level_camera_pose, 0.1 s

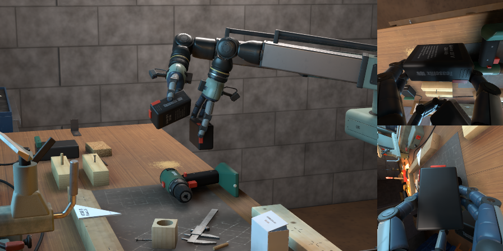R -52 328 1762, -14 65 -75, -5 75 66, 68, tips 0 -44 145, 12 41 147, -12 40 146. L 32 393 1807, -34 94 2, 12 7 -99, 109, tips 0 60 148, 12 -67 146, -12 -64 147. Camera 542, 0 21 98, 100 0 0
R487582690486565425495575566068t500500500i500500500m500500500 L508598702466594502512507401109t500500500i500500500m500500500

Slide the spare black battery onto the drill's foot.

R488578688490551415484584552053t500530493i500474495m500474495 L507607704466594502512507401094t500469500i500521504m500519503
